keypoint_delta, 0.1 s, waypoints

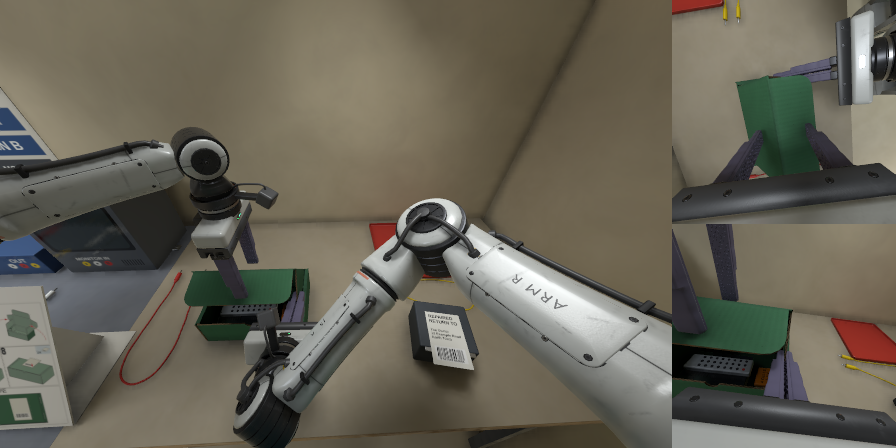R -87 460 299, -2 45 89, 100 1 2, 2. L -188 376 302, 0 100 0, 4 0 -100, 78. Base. Camera 572, 0 62 78, 100 0 0

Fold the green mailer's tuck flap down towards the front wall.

R500498501496503499505503499 L500507500501500497500499506 B500500500
